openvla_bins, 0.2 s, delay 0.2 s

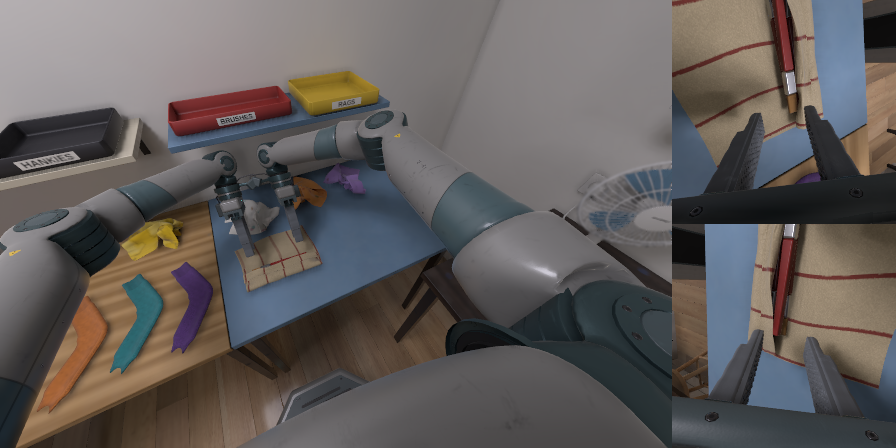R -126 38 734, 22 92 31, -32 -23 92, 45. L -268 79 697, 21 93 31, 32 24 -92, 45. Base. Head -23 49. Camera 649, 0 -65 -76

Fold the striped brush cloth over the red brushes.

128 128 128 128 128 128 89 128 128 128 128 128 128 90 128 128 128 128 128
